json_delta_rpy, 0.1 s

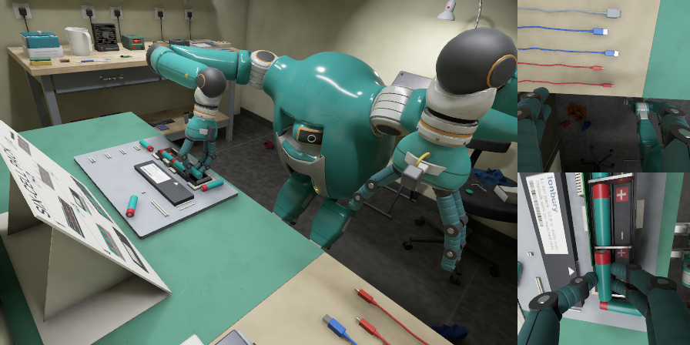R 445 -114 870, 23 0 -97, -97 1 -23, 13, tips 0 -15 145, 12 15 147, -12 15 147. L 441 419 1037, 0 0 -100, 0 -100 0, 126, tips 0 75 145, 12 -74 147, -12 -74 147. Base. Camera 855 503 1324, -63 -58 -52, -72 69 10

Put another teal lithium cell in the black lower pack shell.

{"right": {"position": {"x": 0.3, "y": 0.1, "z": -1.1}, "grip": 0.00}}
